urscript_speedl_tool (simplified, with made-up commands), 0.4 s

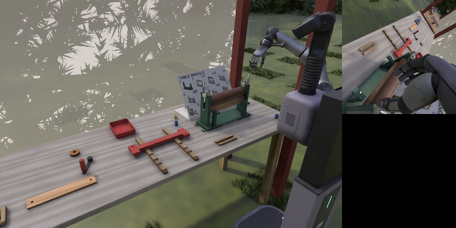R 500 419 1353, -1 100 2, -84 0 -54, 44, tips 13 10 104, 18 67 105, 3 67 105, -11 68 102. Base. Camera 771, -1 47 88, 100 3 0

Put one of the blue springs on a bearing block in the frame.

speedl(in_tool([0.261, -0.012, 0.057, 0.00, 0.00, 0.00]), a=5)
rq_move(115)
set_thumb([0.000, 0.000, 0.000])
set_index([0.000, 0.000, 0.000])
set_middle([0.000, 0.000, 0.000])
set_ring([0.000, 0.000, 0.000])
set_base([0.000, 0.000, 0.000])
